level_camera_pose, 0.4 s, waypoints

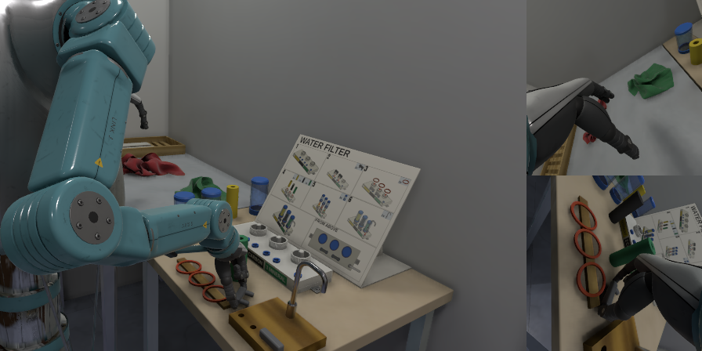R -17 464 733, 25 96 -9, 23 3 97, 35, tips 14 12 124, 14 81 125, 6 45 63. L -395 234 1243, 0 100 0, -55 0 -84, 96, tips 15 12 123, 21 -106 124, 4 -106 125. Base. Camera 480, 2 28 96, 100 -7 0
R496616433525596491523503597035t500500500i500500500m500500500 L401558561500600500445500416096t500500500i500500500m500500500 B500500500

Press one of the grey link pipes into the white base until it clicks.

R496616433565574486520501598041t501496500i500503500m500498508 L401559561 B500499500
